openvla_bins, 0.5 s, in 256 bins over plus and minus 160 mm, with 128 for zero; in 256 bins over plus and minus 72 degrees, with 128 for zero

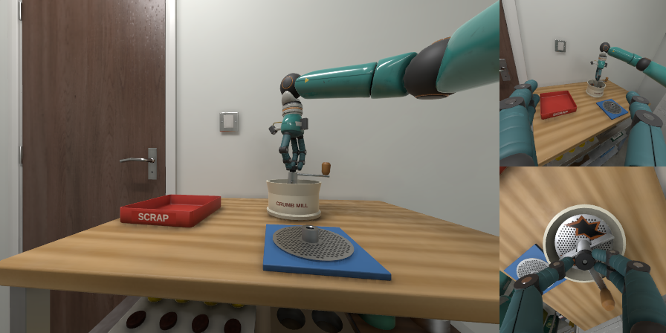R 127 -4 498, 0 100 0, 66 0 75, 28, tips 0 -22 144, 12 21 145, -12 24 146. L -308 -175 145, 59 7 81, 81 -8 -58, 126, tips 0 75 145, 12 -74 147, -12 -74 147. Base. Head -25 0. Camera 143, 0 -100 0

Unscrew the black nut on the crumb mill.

127 128 130 128 226 128 53 128 128 128 128 126 128 128 128 128 128 128 128 128 128 128 255 128 128 128 128 128 128 128 128 128 128 128 128 128 128
